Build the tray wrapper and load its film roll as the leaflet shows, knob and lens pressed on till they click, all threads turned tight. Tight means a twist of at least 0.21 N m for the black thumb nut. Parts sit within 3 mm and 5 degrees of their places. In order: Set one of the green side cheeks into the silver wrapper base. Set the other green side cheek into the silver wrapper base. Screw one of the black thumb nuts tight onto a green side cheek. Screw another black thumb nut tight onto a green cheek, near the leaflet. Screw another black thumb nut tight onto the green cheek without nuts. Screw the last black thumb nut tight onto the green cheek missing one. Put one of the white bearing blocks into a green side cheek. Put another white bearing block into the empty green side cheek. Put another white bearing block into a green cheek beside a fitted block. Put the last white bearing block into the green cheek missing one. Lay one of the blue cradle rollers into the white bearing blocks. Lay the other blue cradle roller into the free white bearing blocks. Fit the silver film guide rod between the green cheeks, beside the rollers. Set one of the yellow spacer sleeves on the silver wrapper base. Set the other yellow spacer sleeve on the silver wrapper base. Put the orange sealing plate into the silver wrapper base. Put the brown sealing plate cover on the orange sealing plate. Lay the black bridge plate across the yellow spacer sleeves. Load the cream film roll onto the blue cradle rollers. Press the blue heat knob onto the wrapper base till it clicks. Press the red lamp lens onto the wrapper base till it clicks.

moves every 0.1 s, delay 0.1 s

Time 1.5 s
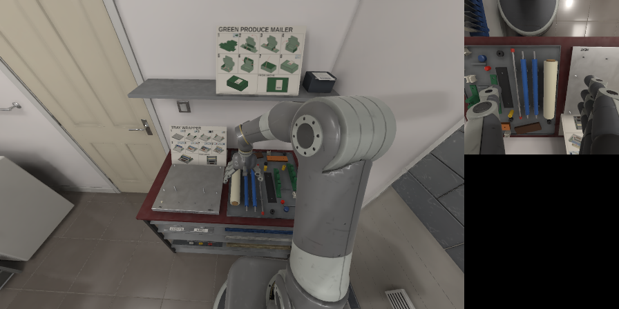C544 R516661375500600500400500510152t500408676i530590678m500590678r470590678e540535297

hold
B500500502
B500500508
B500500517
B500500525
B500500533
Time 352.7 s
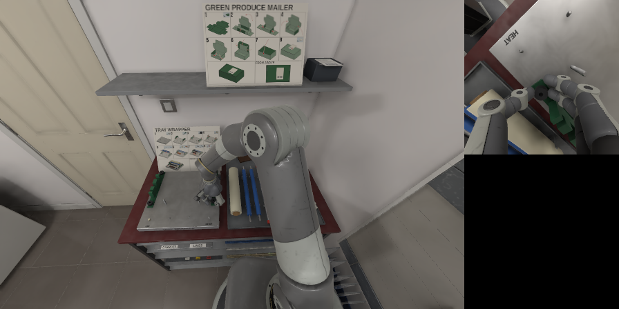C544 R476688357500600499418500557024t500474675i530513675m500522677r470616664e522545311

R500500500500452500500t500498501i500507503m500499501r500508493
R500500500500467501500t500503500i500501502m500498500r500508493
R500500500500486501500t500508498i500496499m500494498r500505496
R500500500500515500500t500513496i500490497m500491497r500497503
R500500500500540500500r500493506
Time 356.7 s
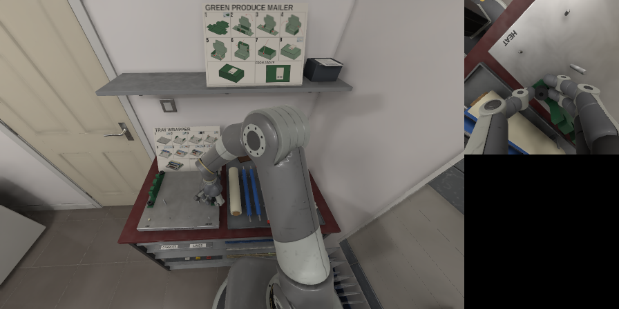C544 R476688357500600499424500565023t500475675i530512675m500522677r470613666e521545310

R500500500500450500500m500502500r500502499
R500500500500451500500i500505502r500509492
R500499500500467500500t500503499i500501501m500498500r500507493
R500500500500487500500t500508498i500496500m500494499r500503497
R500500499500515500500t500513496i500491497m500490497r500498502
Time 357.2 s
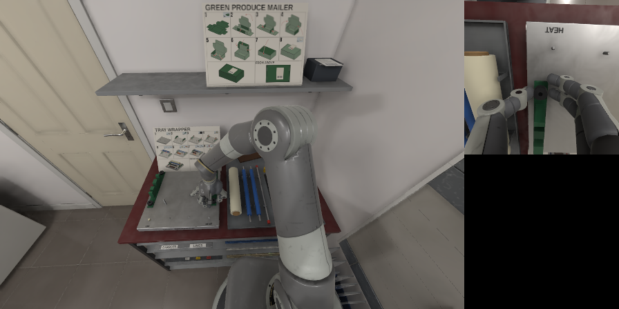C544 R476688357500600500400500494027t500473675i530519677m500524677r470619662e527547314

R500500500500540500500t500512496r500495504
R499500500500550500500i500494498m500491497r500495504
R499499500500549500500t500507498i500499500m500494498r500496503
R499499500500534500500t500502500i500501501m500498500r500501499
R499500500500514500500t500499500i500504501m500501500r500504497
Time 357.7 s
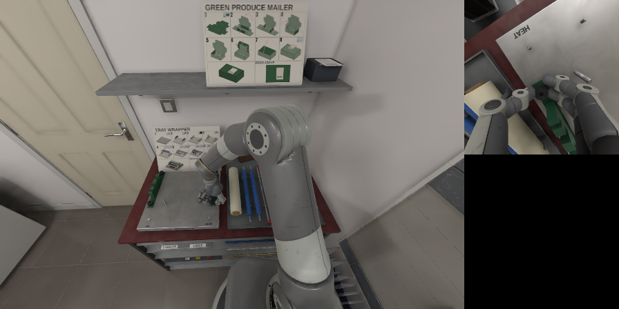C544 R476688357500600499417500555021t500476675i530510674m500521677r470612667e522546311

R499500500500486500500t500498500i500505501m500502500r500504497
R499500500500461500500t500498500m500502500
R500500500500450500500i500503500
R501500500500452500500t500499501i500508503m500499501r500509492
R500500500500467501500t500503500i500502502m500499500r500508493
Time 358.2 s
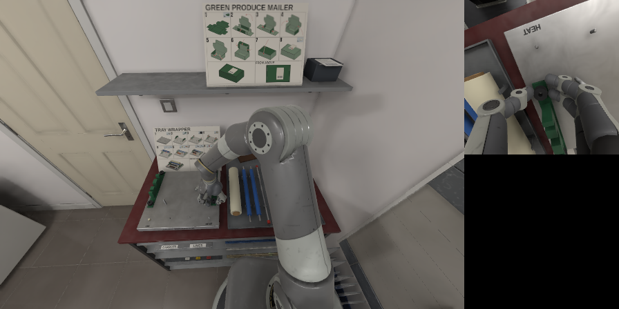C544 R476688357500600499402500521027t500473675i530515676m500523677r470616665e525546313

R500500500500486501500t500508498i500497500m500495499r500504497
R500500500500515500500t500512496i500490497m500492497r500498502
R500500500500540500500t500512496m500492497r500493505
R499500500500550500500t500501501i500508502m500501501r500505496
R499499500500549500500t500496501i500515502m500505501r500505496
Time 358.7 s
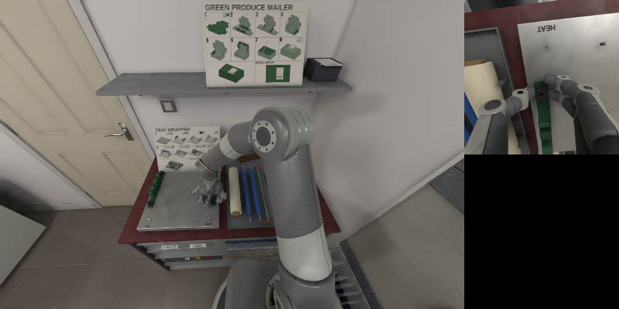C544 R476689357500600500402500521022t500476675i530511675m500521677r470616664e525546313

R499499500500534500500t500495501i500514502m500506501
R500500500500514500500r500505496
R500500500500485500500m500501500r500505496
R500500500500460500500
R500500500500451500500t500501500
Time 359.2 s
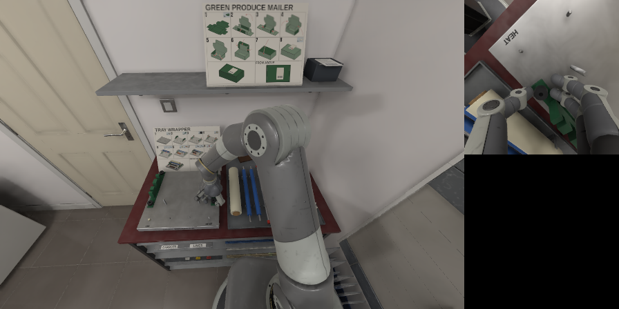C544 R476688357500600500418500557032t500471676i530526678m500527678r470622659e522545311

R500500500500452500500t500505500i500496500m500496500
R500500499500467500500t500503499i500499500m500498499r500499500
R500500500500487500500t500507498i500496499m500495499r500496503
R500500500500515500500t500511496i500493498m500493498r500493506
R500500501500540500500t500513495i500492497m500492497r500492506
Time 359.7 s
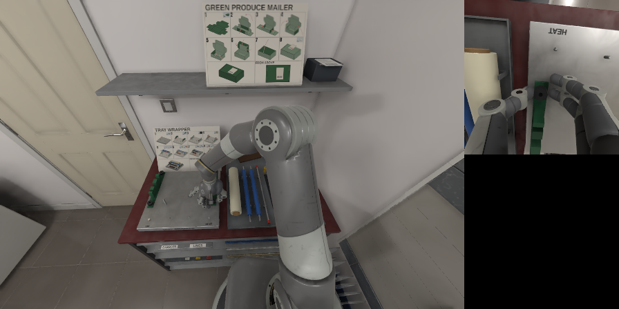C544 R476689357500600499400500492027t500473676i530524678m500523677r470622658e527547314

R499499500500550500500t500511496r500492506
R499499501500549500500t500509497i500496499m500493498r500496503
R499499501500535500500t500503500i500501501m500497500r500502499
Rt500499500i500504501m500501500r500505496
R499499500501485500500t500498500i500506501m500502500
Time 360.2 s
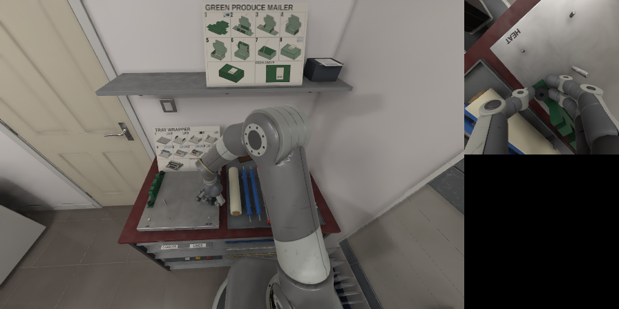C544 R476689357500600499423500563024t500476675i530516675m500523677r470615665e522545311

R499499500501461500500
R500500500500451500500m500501500
R501500500500452500500t500499500i500501502m500498501r500506495
R500500500500467500500t500502499i500501501m500499500r500505497
R500500500500486500500t500507498i500497500m500496499r500498502
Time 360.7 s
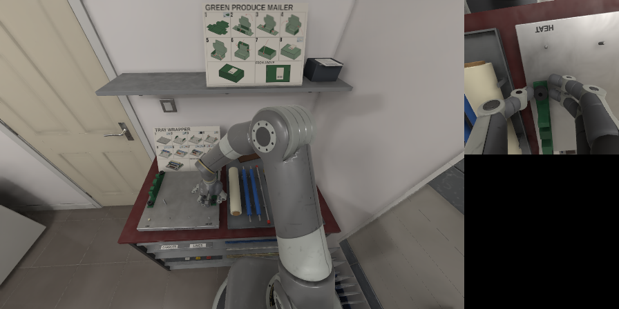C544 R476689357500600500400500504028t500473675i530522677m500524678r470620660e526546313

R500500500500515500500t500512496i500493497m500493497r500492506
R500500500500540500500t500513496i500492497m500493497
R499500500500550500500t500512496i500494498m500492497r500492506
R499499501500549500500t500508498i500498500m500493499
R499499501500535500500t500502500i500502501m500497500r500501500
